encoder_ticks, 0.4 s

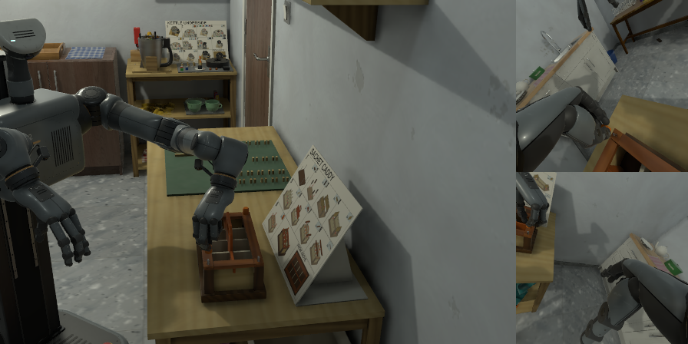R joints 26 65 5 124 63 -98 35, 535 -336 273, 0 0 -100, 100 0 0, 96, tips 17 -13 122, 29 106 123, 6 107 125, -18 107 121. L joints 75 24 -43 60 88 -78 -39, 677 -25 166, 0 0 -100, -13 99 0, 5, tips 17 -36 124, 24 -55 124, 6 -60 125, -13 -41 61. Torso joints 536. Base. Camera 1363 -1010 879, -45 80 -40, 87 49 2
2342,2792,2102,3458,2760,932,2450,96,17,-13,122,29,106,123,6,107,125,-18,107,121,2903,2321,1558,2736,3052,1162,1607,5,17,-36,124,24,-55,124,6,-60,125,-13,-41,61,536,0,0,2048

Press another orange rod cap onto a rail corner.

2342,2792,2101,3458,2760,932,2450,96,17,-13,122,29,106,124,6,107,125,-18,107,121,2888,2317,1555,2738,3045,1176,1600,0,16,-42,122,24,-53,124,6,-54,122,-13,-41,61,536,0,0,2048
